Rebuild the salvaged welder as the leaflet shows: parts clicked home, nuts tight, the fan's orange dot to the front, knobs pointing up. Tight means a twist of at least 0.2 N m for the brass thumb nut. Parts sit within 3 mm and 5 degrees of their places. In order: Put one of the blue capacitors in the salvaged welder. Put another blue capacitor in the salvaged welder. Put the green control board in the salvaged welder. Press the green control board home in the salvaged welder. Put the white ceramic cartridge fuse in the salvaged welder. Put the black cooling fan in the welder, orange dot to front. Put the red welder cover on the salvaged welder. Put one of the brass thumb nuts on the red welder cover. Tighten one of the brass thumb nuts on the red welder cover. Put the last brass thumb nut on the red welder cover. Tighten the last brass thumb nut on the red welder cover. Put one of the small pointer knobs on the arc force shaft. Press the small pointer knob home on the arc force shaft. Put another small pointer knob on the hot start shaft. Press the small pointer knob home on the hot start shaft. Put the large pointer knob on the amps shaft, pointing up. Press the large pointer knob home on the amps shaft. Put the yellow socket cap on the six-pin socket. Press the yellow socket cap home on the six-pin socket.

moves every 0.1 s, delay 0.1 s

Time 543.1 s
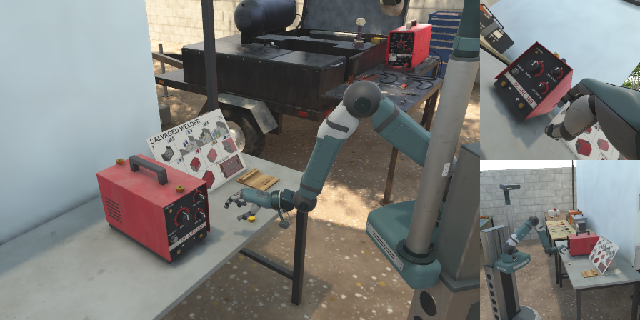C526 R493673504434573518429432519028t515517624i515576625m506544574e580572485

R516505525483510487500
R516505525483511488500
R515505525482512488500
R515505525483512488500
R516505525483513489500
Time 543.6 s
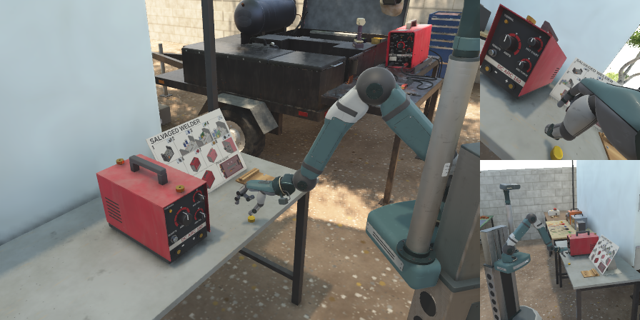C526 R501677516455589501424461552028t515518624i515576625m506544575e588565489

R515505525484514489500
R514506523485513490500
R512505520487512491500
R511504517490510493500
R509503513493507495500
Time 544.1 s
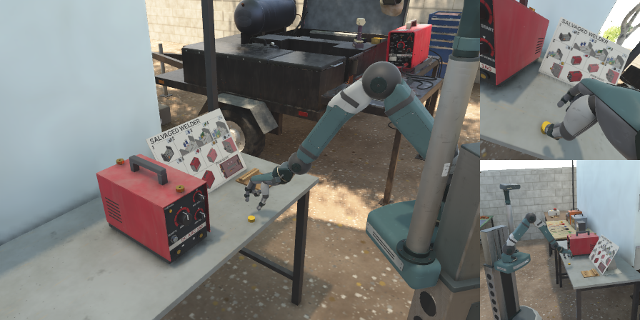C526 R509680527470594483435493576028t515518624i515576625m506544575e592563493

R505501508496504497500
hold
hold
hold
hold
R498509498
